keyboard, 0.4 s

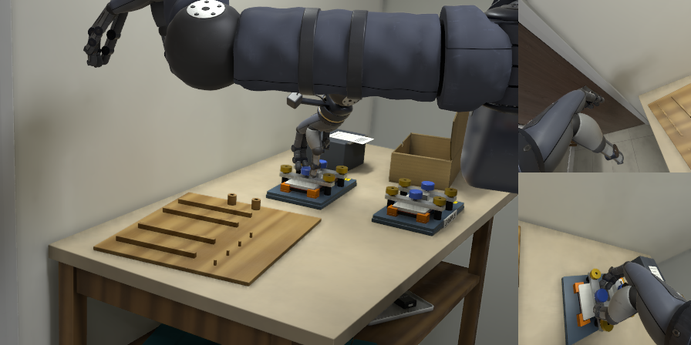R 134 513 1753, 0 100 0, -39 0 92, 38, tips 15 20 124, 24 72 125, 6 73 126, -10 40 66, -21 38 59. L -164 221 1255, 0 100 0, 95 0 -30, 96, tips 15 12 123, 21 -106 124, 4 -106 125, -13 -107 122, -28 -104 102. Base. Camera 578, 2 29 96, 100 -6 0

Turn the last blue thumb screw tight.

R> d3 r1 w2 i2 j1
